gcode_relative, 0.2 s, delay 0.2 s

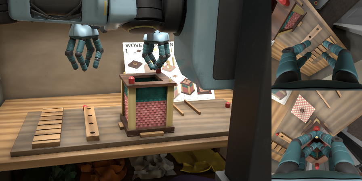R 434 122 226, 1 -1 -100, -66 -75 0, 0, tips 19 -7 131, 19 6 131, -19 6 131, -19 -6 131. L 329 364 254, 0 0 -100, -75 66 0, 30, tips 18 23 131, 19 -23 131, -19 -23 131, -19 23 131. Base. Camera -502 333 414, 95 -14 -28, -15 -99 0

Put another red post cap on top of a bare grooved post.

T1 G91 G1 X7.6 Y-36.4 Z-1.8 A0.0 B0.0 C0.0 S26.7
T1 M100 (thumb) 0.0 -9.4 -0.2
T1 M100 (index) 0.0 9.5 -0.2
T1 M100 (middle) 0.0 10.3 -0.1
T1 M100 (ring) 0.0 -10.3 -0.1
T2 G91 G1 X-0.9 Y-0.1 Z0.4 A0.0 B0.0 C0.0 S29.9
